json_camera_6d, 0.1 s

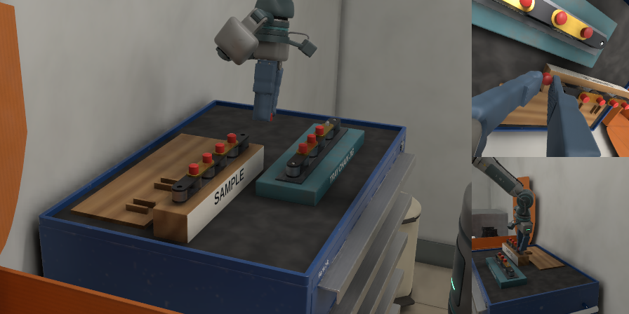R 50 -80 1396, -10 99 14, -31 10 -95, 14. Base. Camera 558, 1 -93 -38
{"arm": {"position": [0.050, -0.080, 1.396], "rotation": [0.946, 0.137, -0.295, -0.310, 0.102, -0.945], "gripper": 0.014}, "base": [0.000, 0.000, 0.000]}

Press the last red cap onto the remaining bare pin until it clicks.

{"arm": {"position": [0.113, -0.091, 1.429], "rotation": [0.946, 0.130, -0.298, -0.311, 0.091, -0.946], "gripper": 0.000}, "base": [0.000, 0.000, 0.000]}
